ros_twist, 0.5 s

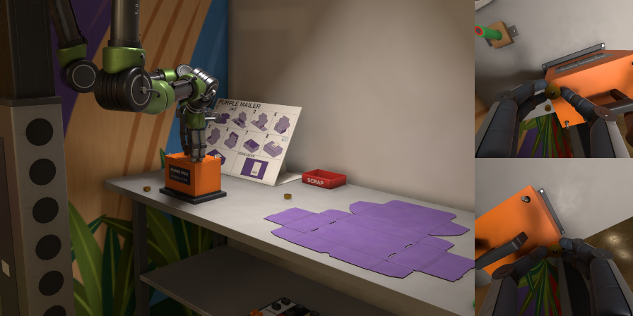R 383 -63 946, -1 -1 -100, -38 -92 1, 19, tips 0 -19 146, 12 17 147, -12 18 146. L 461 63 945, 0 0 -100, -41 -91 0, 20, tips 0 20 145, 12 -19 147, -12 -17 147. Base. Camera -584 -1236 1285, 68 70 -22, 72 -70 1

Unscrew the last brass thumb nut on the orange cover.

right_twist: {linear: {x: -0.002, y: 0.000, z: 0.000}, angular: {x: 0.00, y: 0.00, z: 1.13}}
right_gripper: {position: 0.000}
right_thumb: {thumb_x: 0.000, thumb_y: 0.023, thumb_z: -0.008}
right_index: {index_x: 0.000, index_y: -0.018, index_z: -0.006}
right_middle: {middle_x: 0.000, middle_y: -0.017, middle_z: -0.005}
left_twist: {linear: {x: 0.003, y: 0.000, z: -0.002}, angular: {x: 0.00, y: 0.00, z: 1.13}}
left_gripper: {position: 0.000}
left_thumb: {thumb_x: 0.000, thumb_y: -0.034, thumb_z: -0.015}
left_index: {index_x: 0.000, index_y: 0.026, index_z: -0.011}
left_middle: {middle_x: 0.000, middle_y: 0.028, middle_z: -0.012}
cmd_vel: {linear: {x: 0.000, y: 0.000}, angular: {z: 0.000}}
